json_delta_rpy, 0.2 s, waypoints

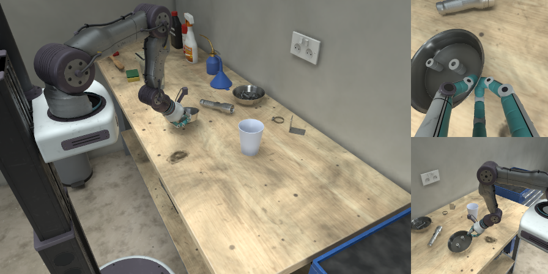R 420 174 74, 59 28 -75, -3 -93 -37, 0, tips 0 -10 124, 2 1 121, -5 3 121. Camera 63 -764 711, 34 74 -58, 90 -44 -3

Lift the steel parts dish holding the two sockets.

{"arm": {"position": {"x": 1.9, "y": 0.5, "z": 3.8}, "rotation": {"roll": 0.6, "pitch": 0.0, "yaw": -0.3}, "grip": 0.28, "thumb": {"thumb_x": 0.0, "thumb_y": 26.8, "thumb_z": -19.0}, "index": {"index_x": -25.6, "index_y": -14.9, "index_z": -27.7}, "middle": {"middle_x": 26.7, "middle_y": -14.9, "middle_z": -25.8}}}
